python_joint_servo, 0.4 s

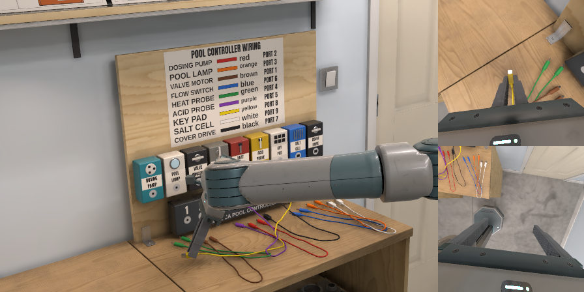R joints -9 135 42 93 -41 108 -147, 424 -377 560, 0 0 -100, 0 -100 0, 128. L joints 84 55 -98 91 62 -83 107, 670 504 37, 17 39 -90, 91 -41 0, 14. Torso joints 667. Base. Camera -643 1184 783, 82 -49 -29, -53 -85 -5
right.servo_j([-0.162, 2.352, 0.738, 1.627, -0.721, 1.887, -2.569])
right.gripper.move(0.128)
left.servo_j([1.472, 0.962, -1.717, 1.590, 1.074, -1.456, 1.868])
left.gripper.move(0.014)
torso.move(0.667)
base.move(0.000, 0.000, 0.000)

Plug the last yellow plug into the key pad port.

right.servo_j([-0.162, 2.352, 0.738, 1.626, -0.721, 1.887, -2.570])
left.servo_j([1.521, 0.895, -1.691, 1.684, 1.089, -1.514, 1.820])
left.gripper.move(0.000)
